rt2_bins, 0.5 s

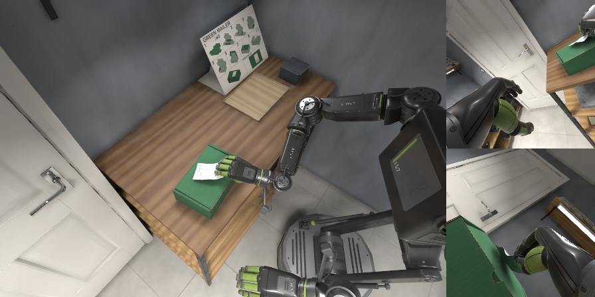R 630 -48 987, 81 -32 -49, 56 20 80, 0, tips 15 37 124, 21 49 125, 4 47 125, -13 47 121, -28 49 109. L 478 286 1015, 41 -3 -91, -91 10 -41, 70, tips 15 -5 124, 21 -89 126, 4 -89 125, -12 -90 121, -27 -89 109. Base. Camera 553 398 1770, 8 -57 -82, -99 -14 0

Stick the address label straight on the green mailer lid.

0 129 129 131 128 128 96 255 128 128 128 127 127 127 128 128 128 128 128 128 128 128 128 128 128 128 128 128 128 70 128 128 128 128 128 128 128 128 128 128 128 128 128 128 128 128 128 128
